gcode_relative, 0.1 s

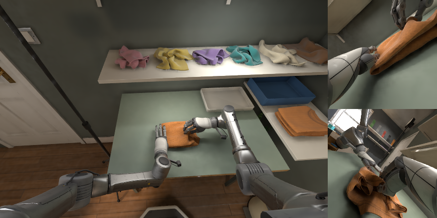R 563 -168 845, 4 65 -75, 0 76 66, 9, tips 16 34 134, 25 60 136, 6 59 135, -11 56 132. L 530 -25 769, 41 -1 -91, -91 -1 -41, 39, tips 31 -105 101, 29 -155 105, 5 -166 110, -19 -157 105. Base. Camera 133 -6 1574, 65 -4 -76, -6 -100 0

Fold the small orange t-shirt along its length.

T1 G91 G1 X0.0 Y-1.7 Z-0.2 A0.0 B0.0 C0.0 S1.4
T1 M100 (thumb) 0.2 1.2 0.0
T1 M100 (index) 0.0 -1.5 0.1
T1 M100 (middle) 0.0 -1.6 0.0
T1 M100 (ring) 0.0 -1.0 0.7
T2 G91 G1 X0.0 Y0.0 Z0.0 A0.0 B0.0 C0.0 S39.2
